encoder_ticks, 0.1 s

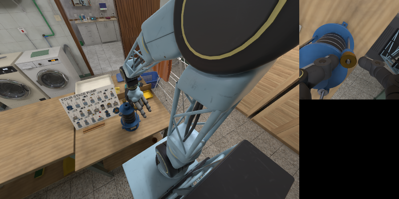R joints 3 -3 6 134 0 49 157, 449 17 1072, -1 0 -100, -91 -42 1, 34, tips 0 -31 176, 30 102 173, 0 27 178, -30 103 173. Torso joints 481. Base. Camera 8 162 1631, 58 -35 -73, -51 -86 0
2087,2013,2114,3578,2052,2604,3838,34,0,-31,176,30,102,173,0,27,178,-30,103,173,481,0,0,2048

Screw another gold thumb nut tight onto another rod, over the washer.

2078,2012,2107,3578,2050,2605,3642,35,0,-31,176,30,118,162,0,28,178,-30,120,161,481,0,0,2048
